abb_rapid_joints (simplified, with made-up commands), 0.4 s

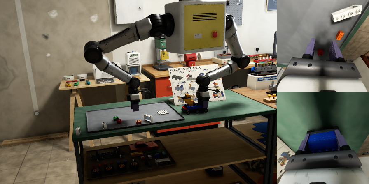R joints 17 45 -93 120 16 -76 9, 142 -168 864, 0 0 -100, -98 18 0, 63. L joints 52 65 -121 123 29 -53 -15, 209 319 910, 0 0 -100, -98 18 0, 43. Torso joints 565. Camera -1247 892 1436, 89 -37 -26, -40 -92 -6
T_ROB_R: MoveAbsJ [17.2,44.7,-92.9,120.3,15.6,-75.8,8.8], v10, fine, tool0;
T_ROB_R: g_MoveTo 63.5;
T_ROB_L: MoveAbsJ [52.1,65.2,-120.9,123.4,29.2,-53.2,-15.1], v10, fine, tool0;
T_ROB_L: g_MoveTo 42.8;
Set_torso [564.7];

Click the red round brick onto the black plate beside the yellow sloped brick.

T_ROB_R: MoveAbsJ [17.1,44.7,-92.9,120.4,15.6,-75.6,8.8], v10, fine, tool0;
T_ROB_R: g_MoveTo 53.4;
T_ROB_L: MoveAbsJ [53.8,71.6,-123.2,112.4,35.5,-39.4,-28.3], v300, fine, tool0;
